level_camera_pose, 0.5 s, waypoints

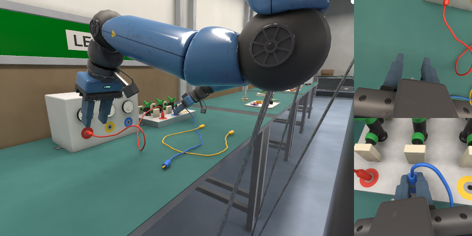R -3 221 1022, -72 63 31, 40 1 92, 15. L -214 123 478, -35 90 25, 62 2 79, 34. Base. Camera 1078, 0 25 97, 100 1 0
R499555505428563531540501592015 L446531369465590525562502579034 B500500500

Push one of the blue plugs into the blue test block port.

R500561504431567528540502592000 L446531370465590525562502578034
